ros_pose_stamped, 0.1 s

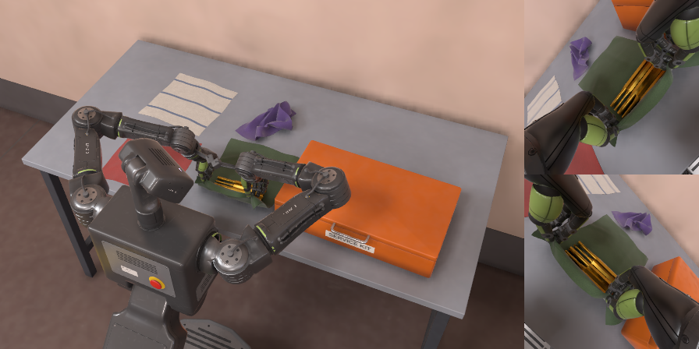R 425 -65 68, -20 -3 -98, 95 22 -20, 0, tips 16 48 121, 21 61 125, 4 60 124, -12 57 122, -28 59 109. L 434 101 68, -21 6 -98, -95 25 22, 0, tips 14 -38 124, 20 -50 125, 5 -50 126, -12 -47 122, -28 -49 110. Base. Camera -692 -670 1562, 60 30 -74, 42 -91 -2
right_pose: {position: {x: 0.4253, y: -0.0645, z: 0.0683}, orientation: {x: -0.619, y: -0.779, z: 0.074, w: 0.071}}
right_gripper: {position: 0.0000}
right_thumb: {thumb_x: 0.0160, thumb_y: 0.0475, thumb_z: 0.1206}
right_index: {index_x: 0.0208, index_y: 0.0607, index_z: 0.1251}
right_middle: {middle_x: 0.0041, middle_y: 0.0597, middle_z: 0.1238}
right_ring: {ring_x: -0.0125, ring_y: 0.0567, ring_z: 0.1218}
right_little: {little_x: -0.0281, little_y: 0.0586, little_z: 0.1089}
left_pose: {position: {x: 0.4335, y: 0.1009, z: 0.0684}, orientation: {x: 0.608, y: -0.786, z: -0.086, w: 0.066}}
left_gripper: {position: 0.0000}
left_thumb: {thumb_x: 0.0138, thumb_y: -0.0380, thumb_z: 0.1241}
left_index: {index_x: 0.0199, index_y: -0.0502, index_z: 0.1254}
left_middle: {middle_x: 0.0047, middle_y: -0.0499, middle_z: 0.1257}
left_ring: {ring_x: -0.0123, ring_y: -0.0470, ring_z: 0.1218}
left_little: {little_x: -0.0279, little_y: -0.0492, little_z: 0.1096}
base: {forward: 0.0000, left: 0.0000, turn_left: 0.000}

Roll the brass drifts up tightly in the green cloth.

right_pose: {position: {x: 0.4296, y: -0.0643, z: 0.0733}, orientation: {x: -0.619, y: -0.778, z: 0.080, w: 0.076}}
right_thumb: {thumb_x: 0.0174, thumb_y: 0.0614, thumb_z: 0.1136}
right_index: {index_x: 0.0203, index_y: 0.0479, index_z: 0.1209}
right_middle: {middle_x: 0.0047, middle_y: 0.0572, middle_z: 0.1225}
right_ring: {ring_x: -0.0125, ring_y: 0.0571, ring_z: 0.1216}
right_little: {little_x: -0.0280, little_y: 0.0586, little_z: 0.1089}
left_pose: {position: {x: 0.4379, y: 0.1015, z: 0.0727}, orientation: {x: 0.609, y: -0.785, z: -0.090, w: 0.068}}
left_thumb: {thumb_x: 0.0178, thumb_y: -0.0639, thumb_z: 0.1126}
left_index: {index_x: 0.0195, index_y: -0.0343, index_z: 0.1182}
left_middle: {middle_x: 0.0048, middle_y: -0.0426, middle_z: 0.1219}
left_ring: {ring_x: -0.0123, ring_y: -0.0466, ring_z: 0.1218}
left_little: {little_x: -0.0277, little_y: -0.0496, little_z: 0.1095}
base: {forward: 0.0001, left: -0.0001, turn_left: 0.000}
